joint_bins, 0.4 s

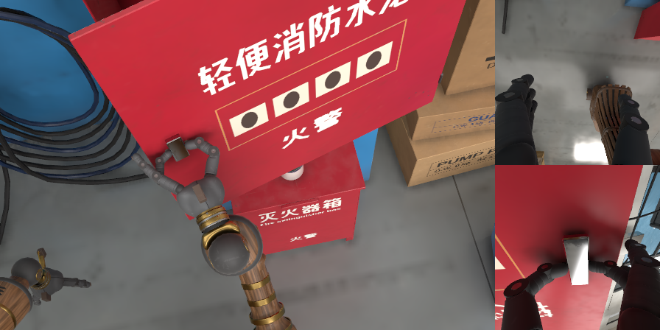R joints 117 -6 88 9 -104 -83, 481 -133 821, 95 26 17, -26 97 0, 27, tips 0 -22 128, 23 79 145, 0 22 131, -23 79 145. L joints -10 141 121 -48 57 -68, 435 371 138, 0 0 -100, 0 -100 0, 126, tips 0 76 145, 23 -74 147, 0 -74 147, -23 -74 147. Torso joints 425. Camera -59 -301 1929, 39 3 -92, -18 -98 -11

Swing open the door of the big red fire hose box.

129 128 130 128 125 129 90 128 121 128 128 140 121 128 136 128 128 140 121 128 127 128 127 128 129 255 128 128 128 128 128 128 128 128 128 128 128 128 128
